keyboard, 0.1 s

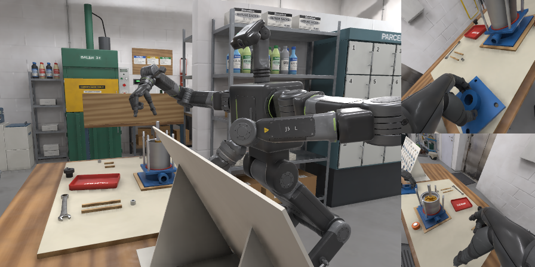R -239 111 1217, 26 94 -22, -63 -1 -78, 65, tips 15 -8 124, 15 100 126, 6 44 74, -10 41 66, -22 39 60. L 11 304 729, 0 100 5, 100 0 -6, 39, tips 15 -19 124, 24 -73 126, 6 -73 125, -9 -40 59, -21 -40 54. Base. Camera 343, 0 16 99, 100 -1 0

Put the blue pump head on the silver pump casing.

L> x14
